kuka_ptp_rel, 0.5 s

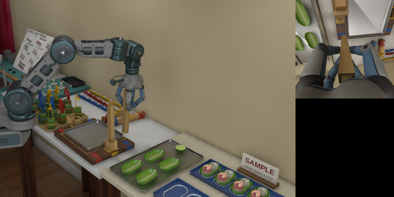R joints 52 -47 35 66 -28 79 -45, 620 -118 214, -1 9 -100, 39 92 8, 20, tips 0 -25 157, 26 0 157, 0 14 153, -14 0 153. Torso joints 585. Base. Camera 267 -1558 879, 26 88 -39, 96 -27 3

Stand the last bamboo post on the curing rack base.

PTP_REL {A1 5.89, A2 -18.89, A3 -14.02, A4 12.52, A5 2.15, A6 0.60, A7 10.46}
GRIP(4.8)
SET_torso({t1 1.3})
